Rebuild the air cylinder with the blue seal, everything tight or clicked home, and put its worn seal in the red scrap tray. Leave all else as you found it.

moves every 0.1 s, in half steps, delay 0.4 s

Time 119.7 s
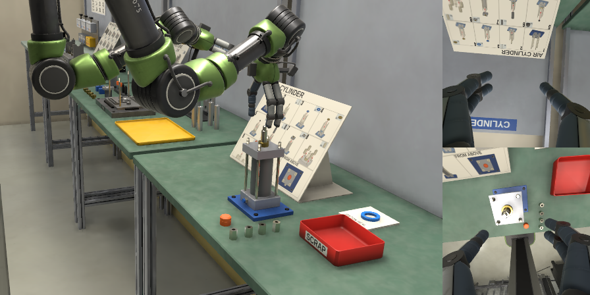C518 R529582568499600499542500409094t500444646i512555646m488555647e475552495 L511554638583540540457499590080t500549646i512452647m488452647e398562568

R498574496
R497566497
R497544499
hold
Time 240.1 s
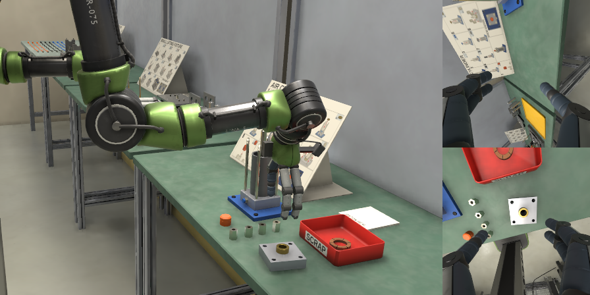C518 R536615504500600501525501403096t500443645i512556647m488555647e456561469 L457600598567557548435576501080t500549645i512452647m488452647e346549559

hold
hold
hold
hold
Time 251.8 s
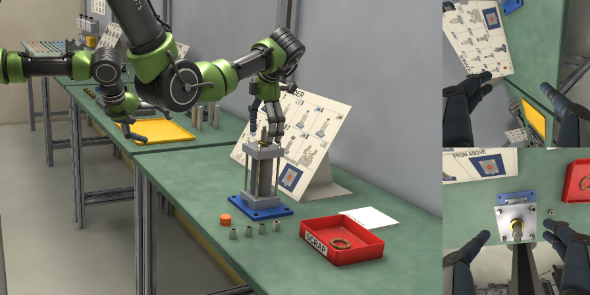C518 R531593573500600500543500410088t500447646i512552646m488552647e476550498 L457600598567556548436576501080t500549645i512452647m488452647e346548559

R497470493t500504500i500496500m500496500
R494446481t500512500i500488500m500488500
R480452450500504500500i500488500m500488500
R465480415500508500500t500512500i500488500m500488500
R454508389500512500500t500512500i500488500m500488500
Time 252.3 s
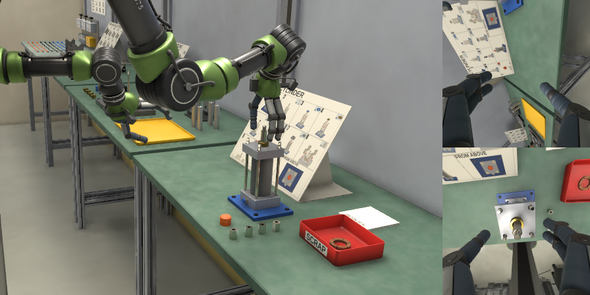C518 R531592573500600500543500409088t500447646i512552646m488552647e476550498 L457600598567557548436576501080t500549645i512452647m488452647e346548559

R450518380500512500500t500512500i500488500m500488500
R449524378498514501500t500512500i500488500m500488500
R449528383498512501500t500504499i500497500m500497500
R451538388498512501500t500515496i500489498m500489498
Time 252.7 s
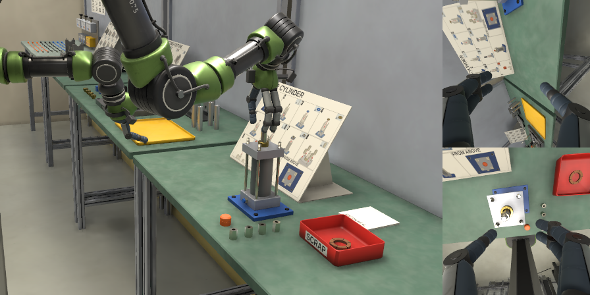C518 R527586564500600500540500408062t500460646i512539647m488539647e473553494 L458600598567557548435576501080t500549645i512452647m488452647e346548559

R453552394498512501500t500502500i500498500m500498500
R463574409498510501500t500513497i500490498m500489498
R471596430500508500500t500497502i500500501m500500501
R484612454t500508498i500493499m500493499
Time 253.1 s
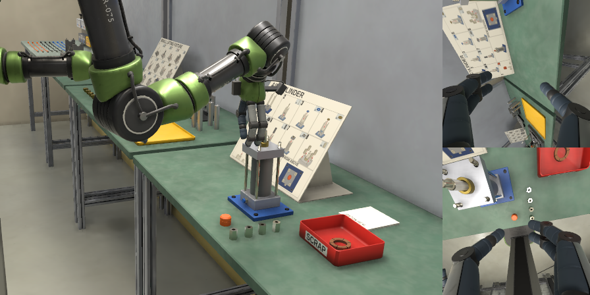C518 R518590543500600501533501406039t500472645i512528647m488528647e460560479 L457600598567556548436576501080t500549645i512452647m488452647e346548559

R492622473t500494502i500503501m500503501
R499624487i500502501
R499622494
R500606496
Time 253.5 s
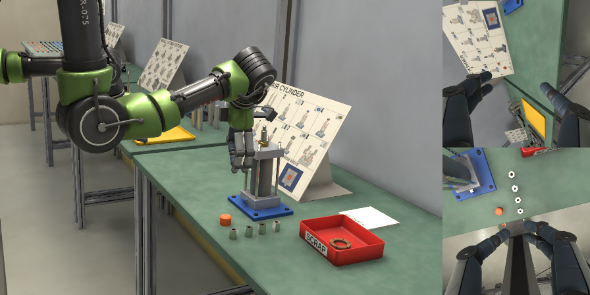C518 R512604528500600501527501404025t500480644i512522646m488521646e446562468 L457600598567556548436576501080t500549645i512452647m488452647e346549559

R500584496i500501500
R498550496
hold
hold
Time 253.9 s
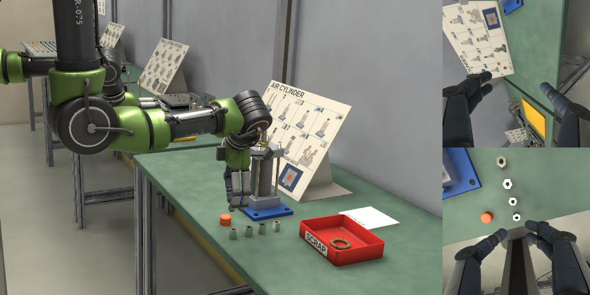C518 R512625526499600500527500404030t500476645i512523647m488523646e442562466 L457600598567557548435576501080t500549645i512452647m488452647e346549559

hold
hold
hold
hold
